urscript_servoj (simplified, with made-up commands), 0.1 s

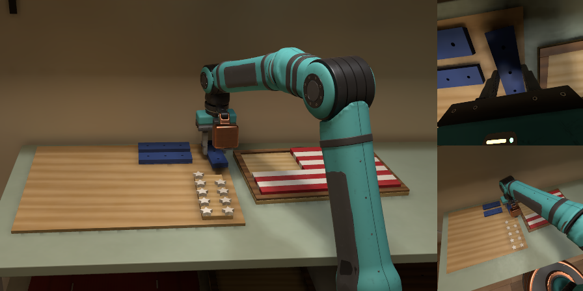R joints -36 20 91 -1 67 -167, 695 460 41, 2 1 -100, 40 -92 0, 47. Camera -910 201 823, 89 14 -43, 17 -98 5
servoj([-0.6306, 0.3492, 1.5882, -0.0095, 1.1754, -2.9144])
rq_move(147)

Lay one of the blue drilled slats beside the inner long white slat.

servoj([-0.6091, 0.3033, 1.5749, -0.0091, 1.2360, -2.9279])
rq_move(165)
